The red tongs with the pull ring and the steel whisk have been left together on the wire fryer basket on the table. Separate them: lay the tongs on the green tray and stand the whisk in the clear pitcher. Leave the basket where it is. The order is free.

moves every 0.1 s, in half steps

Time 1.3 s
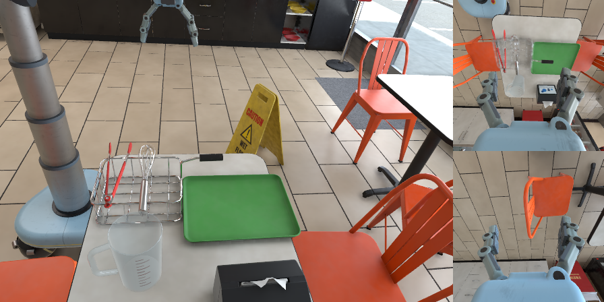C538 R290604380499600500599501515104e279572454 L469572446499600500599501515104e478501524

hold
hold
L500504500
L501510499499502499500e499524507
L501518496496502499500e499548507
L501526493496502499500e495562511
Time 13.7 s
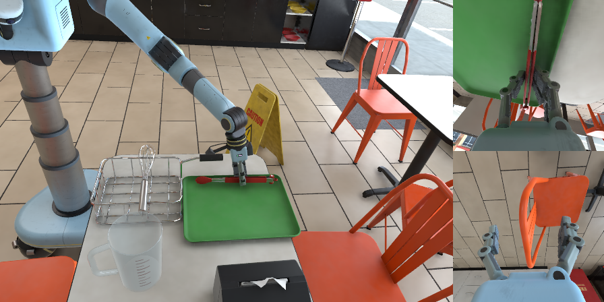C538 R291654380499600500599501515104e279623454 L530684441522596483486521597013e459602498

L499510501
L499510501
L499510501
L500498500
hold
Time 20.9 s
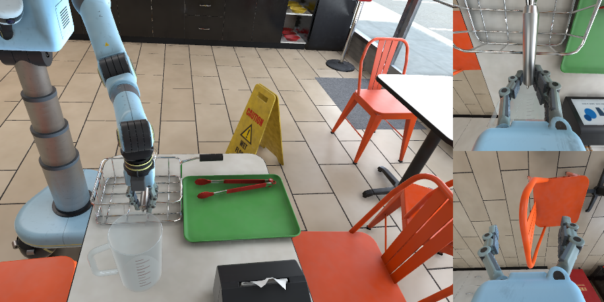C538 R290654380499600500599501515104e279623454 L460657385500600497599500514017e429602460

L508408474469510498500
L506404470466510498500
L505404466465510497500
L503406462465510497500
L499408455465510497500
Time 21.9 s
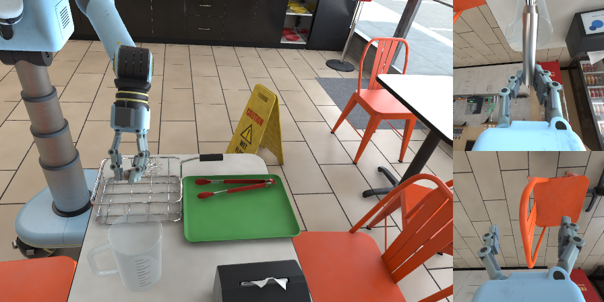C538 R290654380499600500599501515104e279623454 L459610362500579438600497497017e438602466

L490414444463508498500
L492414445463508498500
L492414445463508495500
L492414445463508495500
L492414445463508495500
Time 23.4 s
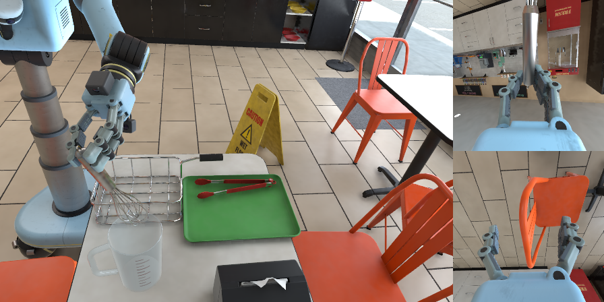C538 R291654380499600500599501515104e279623454 L455577336493533406599488488017e435594457

hold
hold
hold
L500510503
L500528503
L502554504
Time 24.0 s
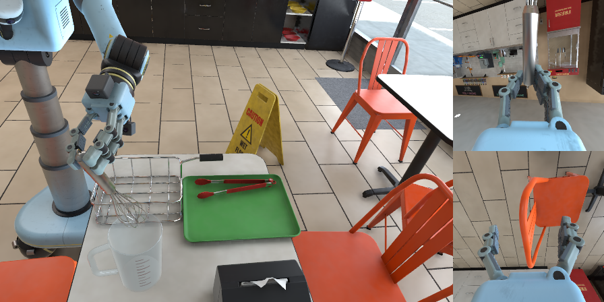C538 R290654380499600500599501515104e279623454 L455579336493533406599488488017e435595458

L503574506
L503582508
L503584508
L503582508
L503580508
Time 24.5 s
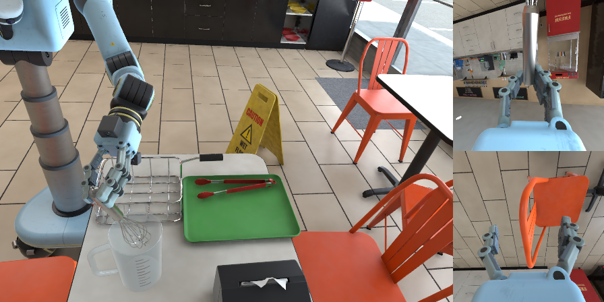C538 R290654380499600500599501515104e279623454 L456601337493533406599488488017e434603463

L504576510
L504570510
L502566510
L503560508
L502546507
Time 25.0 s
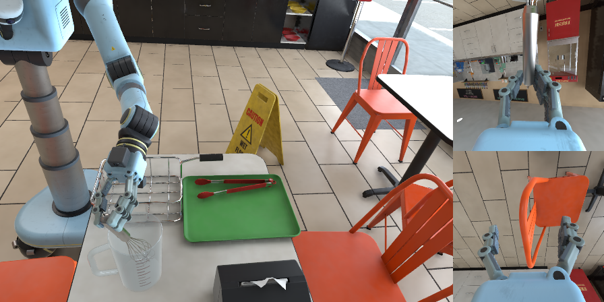C538 R290654380499600500599501515104e279623454 L457620339493533406599488488017e432608467

L502528504
L500512503
hold
hold
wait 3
L499496501
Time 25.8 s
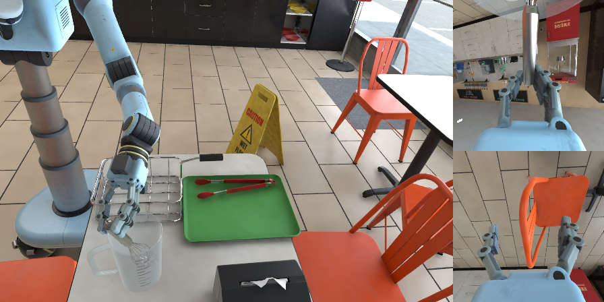C538 R290654380499600500599501515104e279623454 L457624340493533406599488488017e432608468

hold
hold
hold
L501502501
L501506501
L500508500
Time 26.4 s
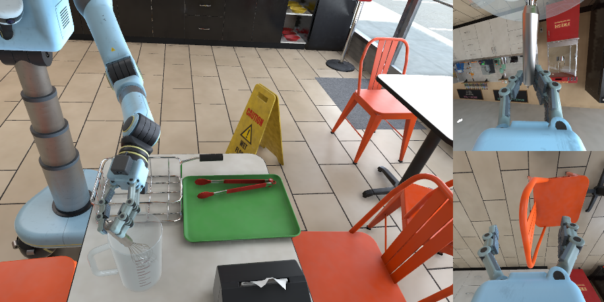C538 R290654380499600500599501515104e279623454 L457624340493533406599488488017e432608468

L499510501
L499510501
L499512501
L500510500
L499510501
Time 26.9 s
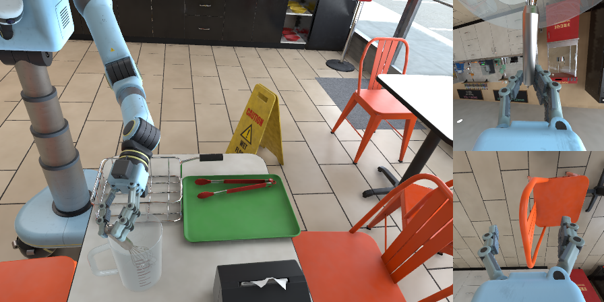C538 R290654380499600500599501515104e279623454 L457627339493533406599488488017e431609467

L500498503
hold
hold
hold
hold
hold
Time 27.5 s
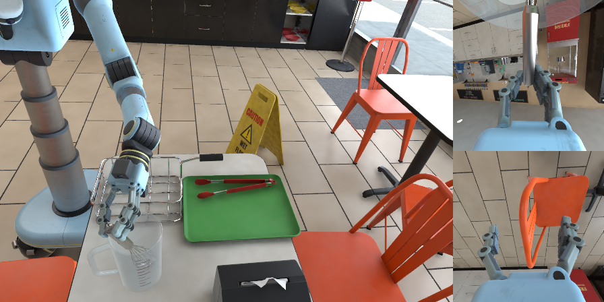C538 R290654380499600500599501515104e279623454 L457627340493533406599488488017e431609468

L500498500499502499540
L500498500499502499540
L500498500500500500540
L499500501500500500540
hold
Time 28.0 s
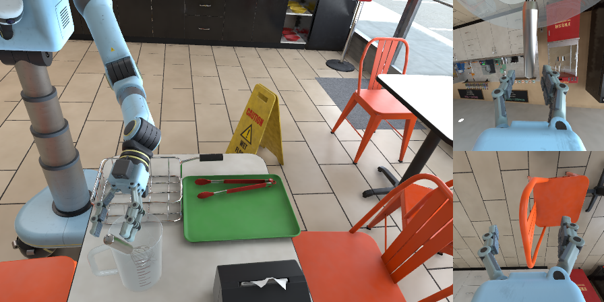C538 R290654380499600500599501515104e279623454 L457627340492533406598488488059e431609467

hold
hold
hold
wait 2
L500490508500500500503
L502480518500500500512
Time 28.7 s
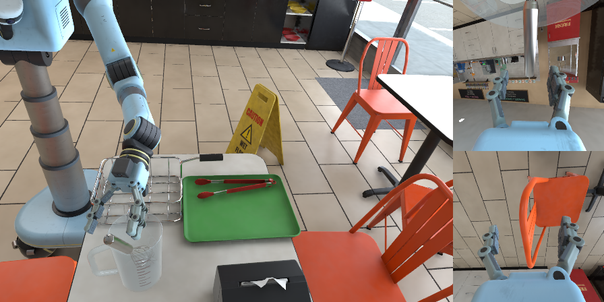C538 R290654380499600500599501515104e279623454 L457626341492533406598488487079e432609468

L505464535
L507450551500500500509
L506442561
L504436565500500500513
L506438564
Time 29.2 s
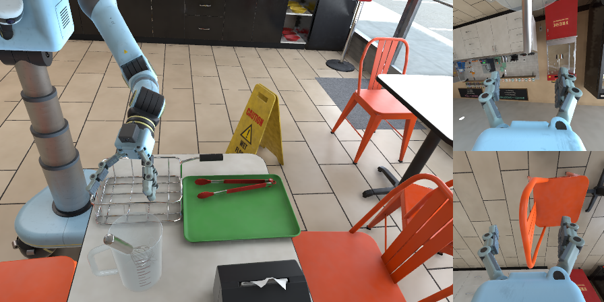C538 R290654380499600500599501515104e279623454 L458612355493533406599488488103e439613481

L506444558500500500506
L505458541
L502472527
L500486511499502501500
hold
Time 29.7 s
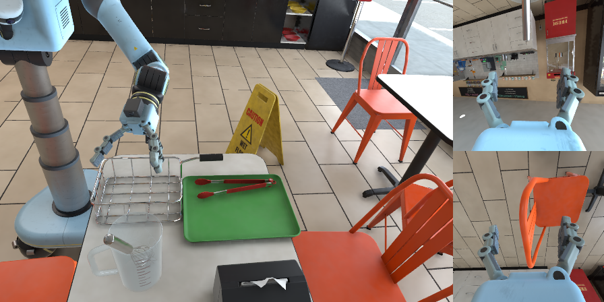C538 R290654380499600500599501515104e279623454 L459605363492533406599488488104e447611491

hold
hold
hold
hold
hold
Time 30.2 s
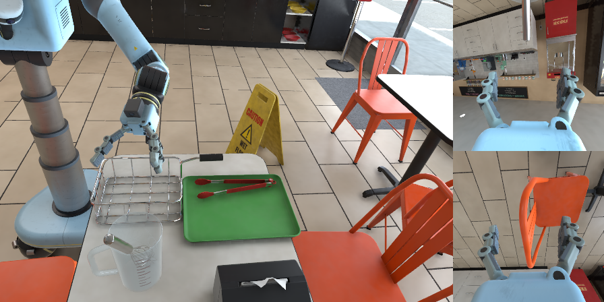C538 R290654380499600500599501515104e279623454 L459605363492533406598488488104e447611491

hold
hold
hold
hold
hold
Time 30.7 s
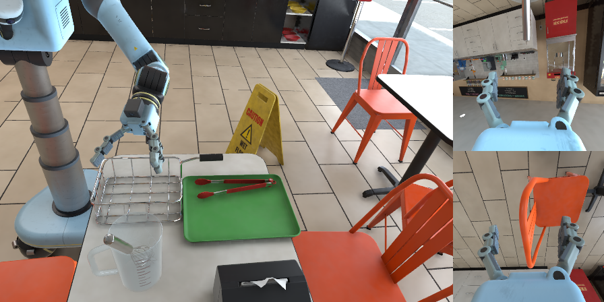C538 R291654380499600500599501515104e279623454 L459605363492533406598488488104e447611491

done
